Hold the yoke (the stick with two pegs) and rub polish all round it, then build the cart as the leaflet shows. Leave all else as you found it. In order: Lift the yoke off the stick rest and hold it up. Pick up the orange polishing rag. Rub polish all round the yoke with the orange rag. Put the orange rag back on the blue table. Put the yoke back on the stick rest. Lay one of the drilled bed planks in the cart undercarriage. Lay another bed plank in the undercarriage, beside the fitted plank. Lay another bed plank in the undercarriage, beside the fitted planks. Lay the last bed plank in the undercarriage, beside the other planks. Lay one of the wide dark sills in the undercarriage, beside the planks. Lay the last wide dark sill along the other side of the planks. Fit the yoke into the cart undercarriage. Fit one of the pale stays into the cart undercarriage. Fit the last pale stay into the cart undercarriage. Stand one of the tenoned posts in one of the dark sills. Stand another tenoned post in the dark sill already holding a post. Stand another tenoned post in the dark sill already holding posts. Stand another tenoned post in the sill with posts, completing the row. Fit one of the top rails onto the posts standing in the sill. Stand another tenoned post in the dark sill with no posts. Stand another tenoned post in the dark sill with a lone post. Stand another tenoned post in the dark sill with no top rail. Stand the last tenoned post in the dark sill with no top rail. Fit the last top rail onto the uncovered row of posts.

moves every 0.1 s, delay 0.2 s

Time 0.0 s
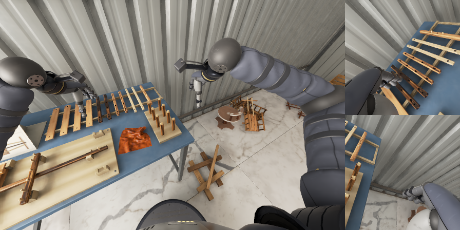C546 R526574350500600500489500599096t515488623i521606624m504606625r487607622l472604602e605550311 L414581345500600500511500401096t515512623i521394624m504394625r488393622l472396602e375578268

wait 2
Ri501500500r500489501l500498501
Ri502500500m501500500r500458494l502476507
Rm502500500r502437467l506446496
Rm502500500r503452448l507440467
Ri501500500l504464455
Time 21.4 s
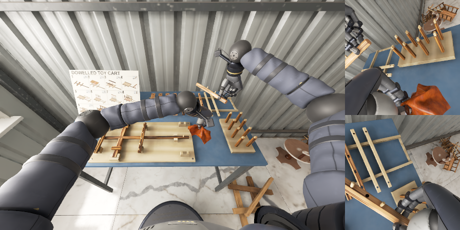C546 R559591366457586470572552545012t515533624i524560625m506560625r490543556l478542551e610554307 L529608339501600500416501445000t515462625i521449626m505451626r488454622l472412610e433571311

R468496482492491515500 L447489496
R467496482492491515500 L446492497500502500500
R467496482492491516500 L447494497
R468497482492491516500 L447495496
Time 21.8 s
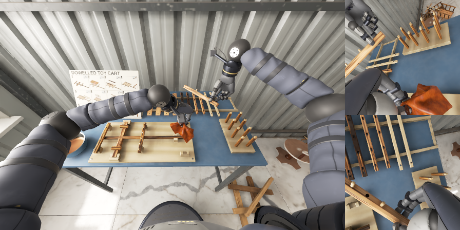C546 R546589359446572457555569547012t515533624i524560625m506560625r490543556l478542551e609555308 L509604338500600501415501447000t515462625i521449626m505451626r488454622l472412610e412570305

R469497482492491515500 L447496496499502501500
R468496482493491515500 L447497496
R467497483493491515500 L447498497499502500500e461494468
R467497483492491515500 L447498497
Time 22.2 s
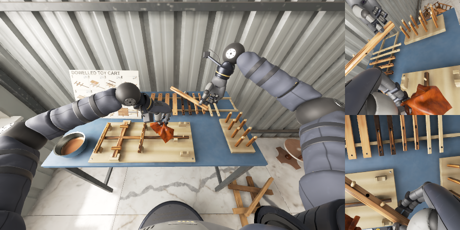C546 R530586349438550440528586543012t515533624i524560625m506560625r490543556l478542551e606560309 L483602336500600500414500449000t515462625i521449626m505451626r488454622l472412610e393569293

R467497483492491516500t501519494e489511506 L447499496500501500500
R466497483492491516500 L447500496500502501500
R465497482493491515500 L448500496
R464497482493491515500 L448501497499501500500
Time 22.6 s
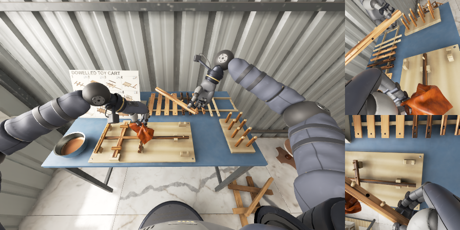C546 R515584342439528426501594534012t515533624i524560625m506560625r490543556l478542551e601566312 L460602334500600500413500451000t515462625i521449626m505451626r488454622l472412610e378567278

R463497482492491515500 L447502497499502500500
R461498483492491515500 L447502497
R460498483493492515500 L447503496
R458498483493492515500 L447503496500502500500
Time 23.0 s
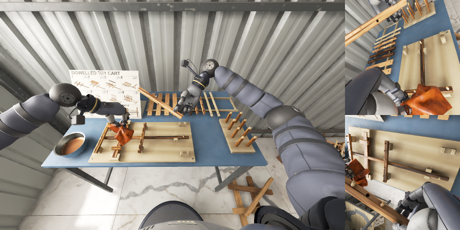C546 R501582334445508417479595524012t515533624i524560625m506560625r490543556l478542551e591574316 L440602333500600500412500453000t515462625i521449626m505451626r488454622l472412610e369565262

R458498485493492514500 L448504496
R462498489494493512500 L448504496e493491478
R470499493496495509500 L447504497499501501500
R483500496497497505500 L447504497500502501500
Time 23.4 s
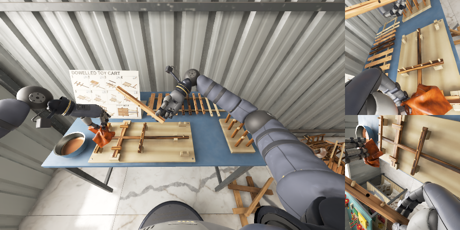C546 R483580328455489411457590510012t515533624i524560625m506560625r490543556l478542551e577581318 L417604332501600500411501454000t515462625i521449626m505451626r488454622l472412610e365562250

L448506496500502501500
L449506496
L449506496499501500500
L449507496500501500500
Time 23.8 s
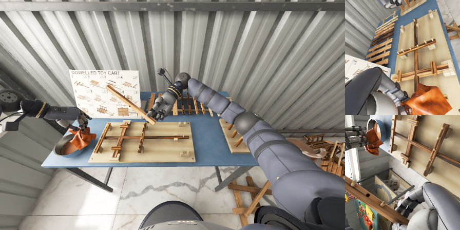C546 R479580327458485410453588507012t515533624i524560625m506560625r490543556l478542551e572583319 L391606330500600500410500457000t515462625i521449626m505451626r488453622l472412610e364561245

L451509497500501501500
L459508497500501501500
L470505498
L485503499
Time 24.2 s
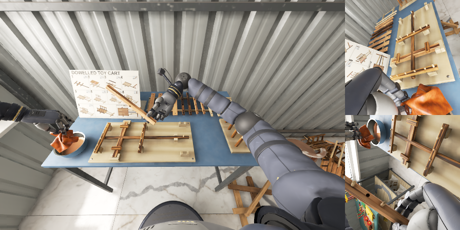C546 R479580327458485410453588507012t515533624i524560625m506560625r490543556l478542551e573583319 L373610329500600500409500458000t515462625i521449626m505451626r488454622l472412610e364562245

L496501500
hold
hold
hold
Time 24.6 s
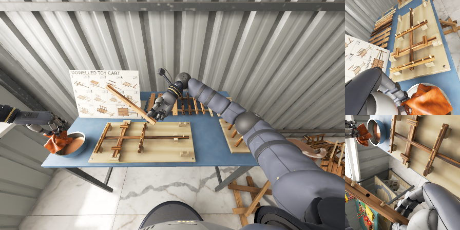C546 R479580327458485410453588507012t515533624i524560625m506560625r490543556l478542551e573583319 L369610329500600500409500458000t515462625i521449626m505451626r488454622l472412610e364562246

hold
L501514497
L501528495e499502498
L501534496
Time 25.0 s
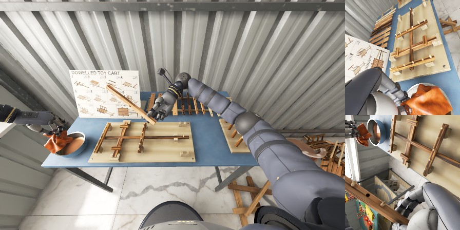C546 R479580327458485410453588507012t515533624i524560625m506560625r490543556l478542551e573583319 L369613328500600500409500458000t515462625i521449626m505451626r488454622l472412610e364563246

L500533498
L501533499
L501531499
L500528499
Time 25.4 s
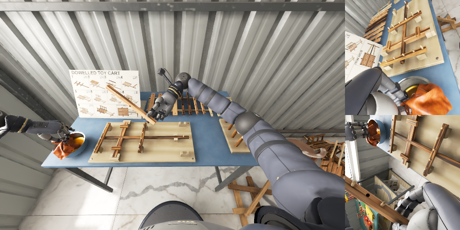C546 R479580327458485410453588507012t515533624i524560625m506560625r490543556l478542551e573583319 L369629327500600500409500458000t515462625i521449626m505451626r488454622l472412610e365565246

L500523500
L500517500
L500511500
L501505500
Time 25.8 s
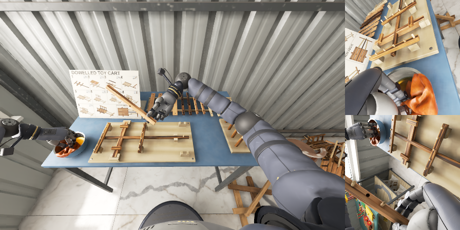C546 R479580327458485410453588507012t515533624i524560625m506560625r490543556l478542551e573583319 L369638327500600500409500458000t515462625i521449626m505451626r488454622l472412610e366569248

hold
L500500499
hold
hold
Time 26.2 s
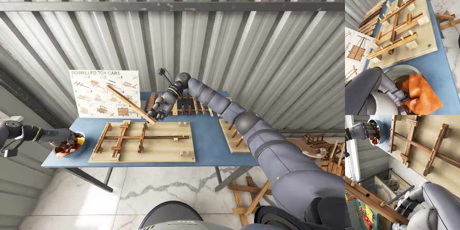C546 R479580327458485410453588507012t515533624i524560625m506560625r490543556l478542551e573583319 L369639327500600500409500458000t515462625i521449626m505451626r488454622l472412610e366570248

hold
hold
hold
hold
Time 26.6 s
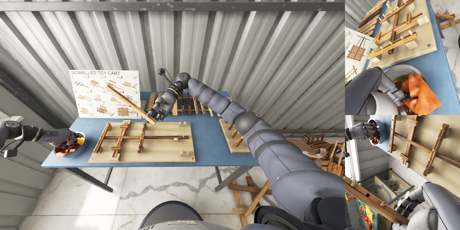C546 R479580327458485410453588507012t515533624i524560625m506560625r490543556l478542551e573583319 L369639327500600500409500458000t515462625i521449626m505451626r488454622l472412610e366570248

L500485500
L500470500
L501462500
L501461500
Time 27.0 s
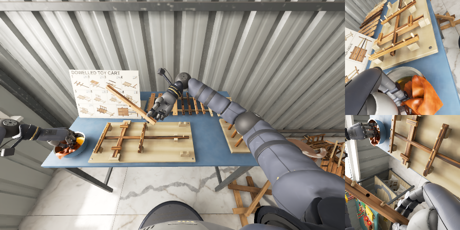C546 R479580327458485410453588507012t515533624i524560625m506560625r490543556l478542551e573583319 L369633327500600500409500458000t515462625i521449626m505451626r488454622l472412610e365567246

L500462500
L501461500500501500500e498488497
L510460498502504500500e497486496
L520459495504508500500
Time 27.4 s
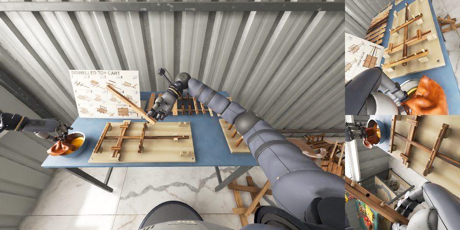C546 R479580327458485410453588507012t515533624i524560625m506560625r490543556l478542551e573583319 L370614327499600501409500459000t515462625i521449626m505451626r488454622l472412610e364562244

L528460492505511501500
L534463492506512501500
L537465492507514501500
L537466491508514501500
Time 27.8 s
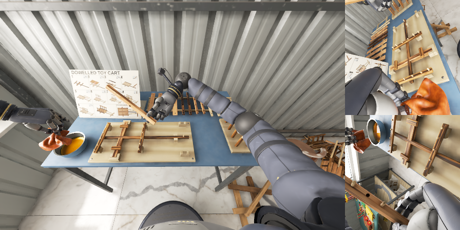C546 R479580327458485410453588507012t515533624i524560625m506560625r490543556l478542551e573583319 L380598325499600508404501472000t515462625i521449626m505451626r488454622l472412610e363558240

L537467491508515501500
L538467491508515501500
L539468492508515500500
L539468493508515500500
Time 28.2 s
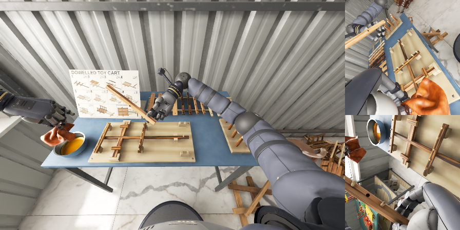C546 R479580327458485410453588507012t515533624i524560625m506560625r490543556l478542551e573583319 L399582321500597522400500497000t515462625i521449626m505451626r488454622l472412610e363555239

L539468494508516501500
L539468494508516501500
L539469495508516501500e503496522
L539469495508515501500
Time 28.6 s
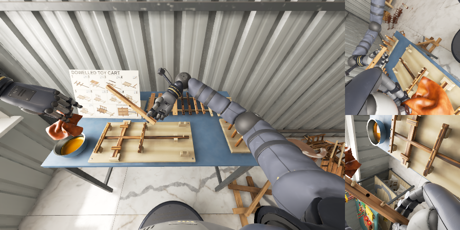C546 R479580327458485410453588507012t515533624i524560625m506560625r490543556l478542551e573583319 L416568318505594534402498521000t515462625i521449626m505451625r488454622l472412610e364555245

L540469496508515501500t503470486
L540469498508515501500
L539469500508515501500
L539470503508514501500
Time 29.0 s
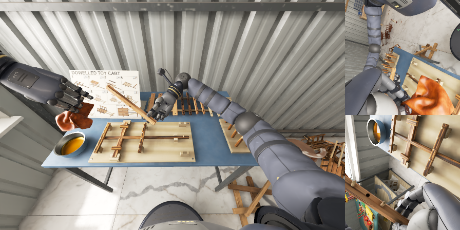C546 R479580327458485410453588507012t515533624i524560625m506560625r490543556l478542551e573583319 L432556317511590542409492540000t516462625i522449626m505451625r488454622l472412610e367553258

L539471507507513501500e520485540
L536473512506512501500
L527479517505510500500
R500499500 L516488518504507500500
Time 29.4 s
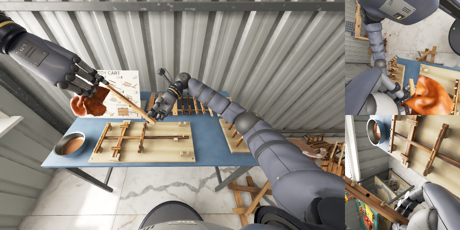C546 R479580327458485410453588507012t515533624i524560625m506560625r490543556l478542551e573583319 L450541321519585549420485558000t516462625i522449626m505452625r488453622l472412610e376547276

L507495512503504500500
hold
hold
hold
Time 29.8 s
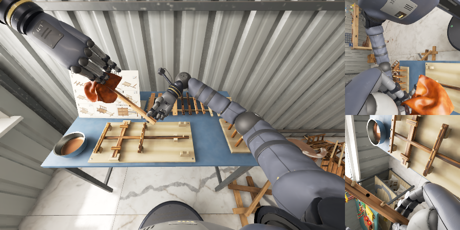C546 R479580327458485410453588507012t515533624i524560625m506560625r490543556l478542551e573583319 L453539325522583551423483561000t516462625i522449626m505452625r488454622l472412610e381545282

hold
hold
hold
hold
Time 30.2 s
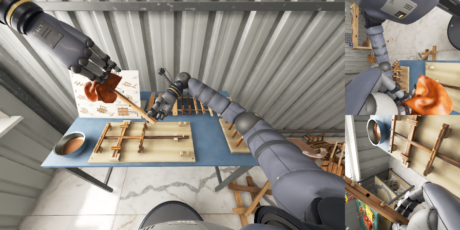C546 R479580327458485410453588507012t515533624i524560625m506560625r490543556l478542551e573583319 L453539325522583551423483561000t516462625i522449626m505452625r488454622l472412610e381545282

hold
hold
L500510513498501500500
L500519526496503501500
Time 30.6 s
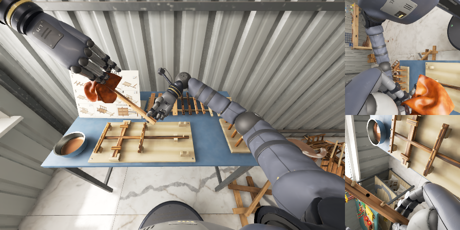C546 R479580327458485410453588507012t515533624i524560625m506560625r490543556l478542551e573583319 L453539325522583551423483561000t516462625i522449626m505452625r488454622l472412610e381545282

L499524527
L496527522
L489535514e493516493
L482539510e488517486
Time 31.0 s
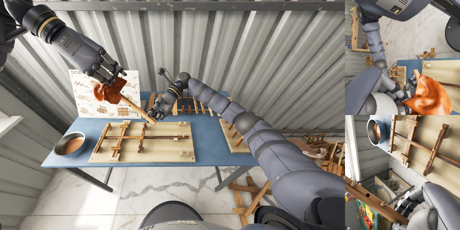C546 R479580327458485410453588507012t515533624i524560625m506560625r490543556l478542551e572583318 L452549335523585547425485564000t516462625i522449626m505452625r488454622l472412610e383550286

L479523510
R500500500501500500500 L483505510
R500499502503501499500t499519493i499489496m499492497 L506505499500499500500
R500499503504501498500 L530515484499498500500
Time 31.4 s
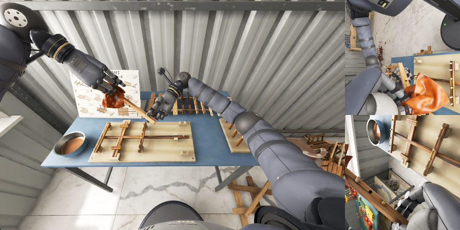C546 R479580327458486410454588508012t517533624i524560625m506559625r490543556l478542551e573582319 L445559340523585547424485563000t516462625i522449626m505452625r488454622l472412610e380554282

R499498503505501497500 L540520477499497500500
R497498503506501496500 L536518479499497500500
R495497506510502495500 L509507495498496500500
R495497509514503493500 L480495513497494499500
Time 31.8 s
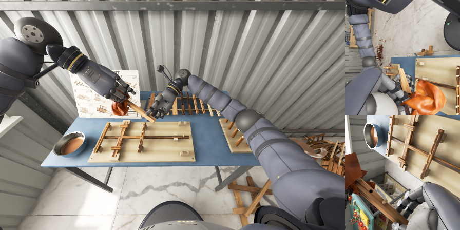C546 R478580329456496410459590516012t517533624i524560625m505559625r490543556l478542551e572579320 L459567332520586547422485560000t516462625i522449626m505452625r488454622l472412610e381557283

R494496510516503491500 L462487522496492499500
R494496509517503491500 L456485522496492499500e495489494
R495495509517502492500 L459486518496493500500
R496495508516502493500t497519493 L470489512497493500500
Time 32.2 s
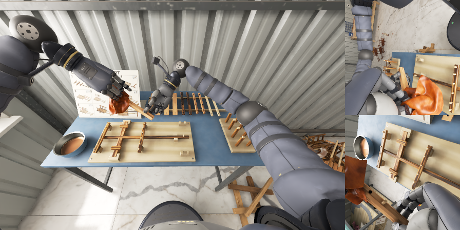C546 R476580333453520414470588536012t517533624i525560625m505559626r490543556l478542551e571570323 L446563340517588544416490553000t516462625i522449626m505452625r488454622l472412610e379556281

R497496506513502494500 L500501502498494500500
R498497504509502496500 L530514492498496500500
R498497503507501497500 L545519487498497500500
R499497503507501498500 L540515488499497500500
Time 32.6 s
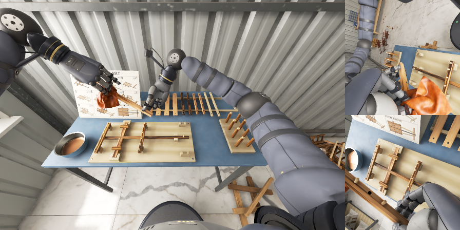C546 R474579336454541422480581555012t516533624i525560625m505559626r490543556l478542551e570564324 L447565341513590541411492546000t515462625i522449626m505452625r488454622l472412610e379556281

R499498502507501498500 L506503498499497500500
R498498501505501498500 L469489510e494492493
R497498501504500498500 L450482515499498499500
R498499501505500498500 L452483514499498499500
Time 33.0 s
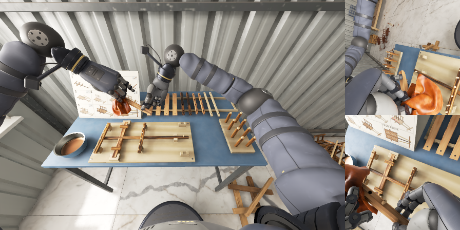C546 R473578338454550426484577562012t516533624i525560625m505559626r490543556l478542551e569560325 L444564342512591541410493542000t515462625i522449626m505452625r488454622l472412610e379555281

R498497503509501498500 L474489507498496499500
R498495505514501496500 L498496500497494500500
R498494505516501495500 L511500497497493500500
R497494504516502496500 L514501496497493500500
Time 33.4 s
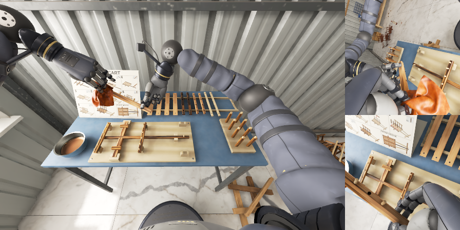C546 R472577339457563436489567573012t516533624i525560625m505559626r490543556l478542551e569556325 L436560344510592538407495536000t515462625i522449626m505452625r488454622l472412610e378553279

R496494504516502496500 L512501497496494499500
R497494504515501496500 L510500499496494499500
R499496502509501498500 L507500499
R500499500
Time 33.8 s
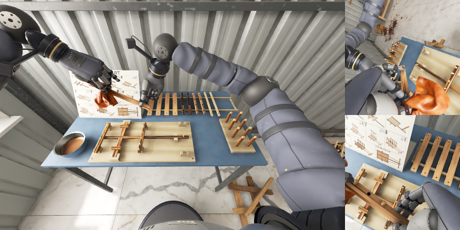C546 R471575342460578452494550587012t515533624i525560625m505559626r490543556l478542551e568550325 L441560343507594534404498527000t515462625i522449626m505452625r488454622l472412610e378553280

hold
hold
hold
hold
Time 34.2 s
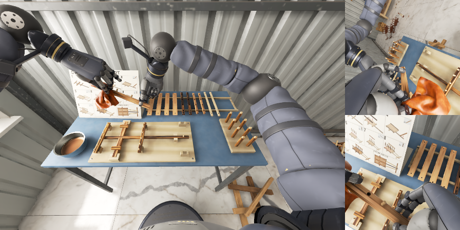C546 R471575342460579453495549587012t515533624i525560625m505559626r490543556l478542551e568549325 L441560343507594534404498527000t515462625i522449626m505452625r488454622l472412610e378553280

hold
hold
hold
hold
